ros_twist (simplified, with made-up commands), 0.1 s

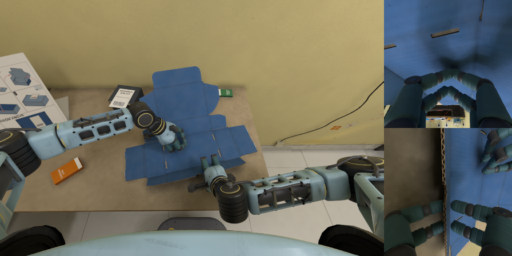R 327 -60 29, 63 15 -77, 75 17 64, 7, tips 19 -11 109, 19 12 109, -19 12 109, -19 -12 109. L 433 43 24, 0 -50 -87, 100 -1 1, 0, tips 17 9 127, 19 1 121, -19 -5 127, -19 5 127. Base. Head 0 56. Camera 124 0 600, 56 0 -83, 0 -100 0

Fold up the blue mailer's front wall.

right_twist: {linear: {x: 0.000, y: 0.000, z: 0.000}, angular: {x: 0.00, y: 0.00, z: 0.00}}
right_gripper: {position: 0.005}
right_thumb: {thumb_x: 0.000, thumb_y: 0.000, thumb_z: 0.000}
right_index: {index_x: 0.000, index_y: -0.014, index_z: 0.000}
right_middle: {middle_x: 0.000, middle_y: -0.014, middle_z: 0.000}
right_ring: {ring_x: 0.000, ring_y: 0.014, ring_z: 0.000}
left_twist: {linear: {x: -0.013, y: -0.008, z: 0.048}, angular: {x: 0.00, y: 0.00, z: 0.00}}
left_gripper: {position: 0.006}
left_thumb: {thumb_x: 0.004, thumb_y: 0.250, thumb_z: 0.091}
left_index: {index_x: 0.000, index_y: -0.312, index_z: 0.130}
left_middle: {middle_x: 0.000, middle_y: -0.341, middle_z: 0.160}
left_ring: {ring_x: 0.000, ring_y: 0.340, ring_z: 0.160}
cmd_vel: {linear: {x: 0.000, y: 0.000}, angular: {z: 0.00}}
head: {pan: 0.00, tilt: 0.00}
